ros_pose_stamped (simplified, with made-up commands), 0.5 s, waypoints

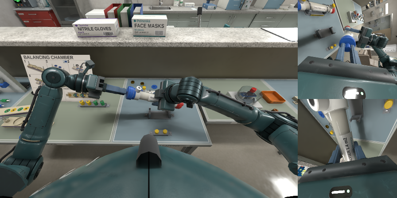R 443 -30 203, 52 41 -75, -85 13 -52, 39. L 419 105 272, 13 -90 -42, -52 -43 74, 17. Base. Head 0 48. Camera 108 0 573, 67 0 -74, 0 -100 0
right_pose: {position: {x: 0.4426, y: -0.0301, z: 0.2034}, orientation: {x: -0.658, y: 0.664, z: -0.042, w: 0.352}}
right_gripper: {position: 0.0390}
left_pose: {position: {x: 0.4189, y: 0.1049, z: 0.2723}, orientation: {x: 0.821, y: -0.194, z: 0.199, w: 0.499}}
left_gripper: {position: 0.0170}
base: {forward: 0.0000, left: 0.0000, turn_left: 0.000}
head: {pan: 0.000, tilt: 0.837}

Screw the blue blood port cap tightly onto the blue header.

right_pose: {position: {x: 0.4421, y: -0.0304, z: 0.2044}, orientation: {x: -0.658, y: 0.664, z: -0.041, w: 0.353}}
right_gripper: {position: 0.0291}
left_pose: {position: {x: 0.4189, y: 0.1052, z: 0.2718}, orientation: {x: 0.832, y: -0.141, z: 0.167, w: 0.510}}
left_gripper: {position: 0.0270}
base: {forward: 0.0000, left: 0.0001, turn_left: 0.000}
head: {pan: -0.003, tilt: 0.836}
